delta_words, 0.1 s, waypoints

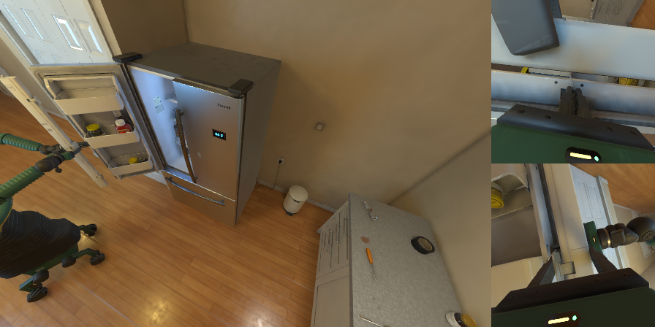R -1180 882 881, -26 34 91, -96 -1 -27, 72. L -1145 914 989, 93 0 36, -4 99 10, 9. Base. Camera 2131, 6 72 69, 100 -8 0

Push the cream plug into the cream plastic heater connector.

R up 2 near 1 tipaway 0 close 10 L left 2 up 1 away 2 tipaway 0 close 9 B500499500
